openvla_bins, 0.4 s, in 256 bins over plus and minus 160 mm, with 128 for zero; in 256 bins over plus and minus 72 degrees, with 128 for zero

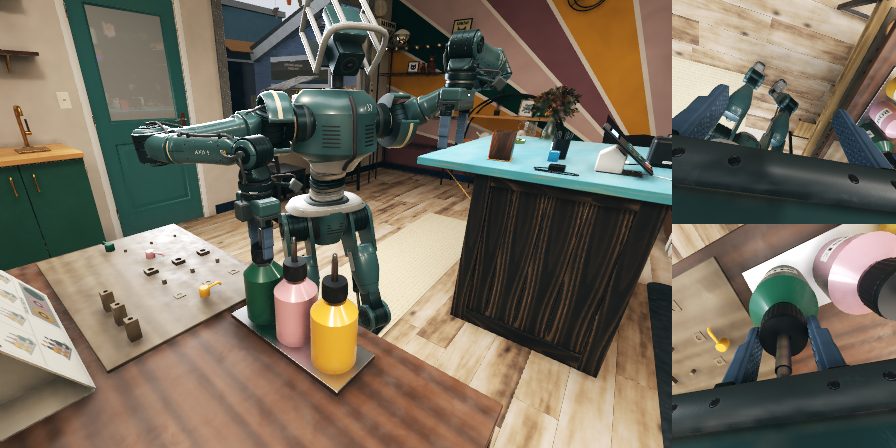R -162 53 712, -1 92 38, 64 30 -71, 46. L 287 -207 810, -1 92 38, -61 30 -74, 110. Base. Camera 1307, 2 -92 -38

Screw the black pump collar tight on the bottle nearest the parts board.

128 128 128 127 137 132 84 128 128 128 128 128 128 255 128 128 128
